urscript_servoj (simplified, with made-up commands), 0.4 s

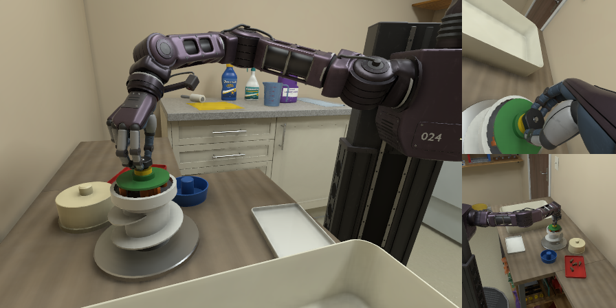R joints 52 114 -64 85 124 -49 -33, 313 -588 979, -1 0 -100, 100 -3 -1, 25, tips 12 20 104, 21 59 105, 5 57 105, -8 34 52, -17 34 47. Torso joints 607. Base. Camera 680 -365 1139, -93 -16 -34, -18 98 4
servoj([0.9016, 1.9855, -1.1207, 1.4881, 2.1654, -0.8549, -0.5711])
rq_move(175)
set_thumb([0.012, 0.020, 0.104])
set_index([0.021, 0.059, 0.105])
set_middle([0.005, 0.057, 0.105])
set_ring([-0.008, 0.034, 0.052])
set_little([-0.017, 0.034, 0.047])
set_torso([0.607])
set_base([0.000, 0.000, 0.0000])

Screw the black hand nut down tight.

servoj([0.2670, 2.2517, -0.9499, 1.7747, 1.7319, -0.3852, 0.7012])
rq_move(221)
set_thumb([0.015, 0.043, 0.097])
set_index([0.019, 0.046, 0.102])
set_middle([0.004, 0.047, 0.101])
set_ring([-0.008, 0.034, 0.049])
set_little([-0.017, 0.034, 0.045])
set_base([0.000, 0.000, 0.0001])
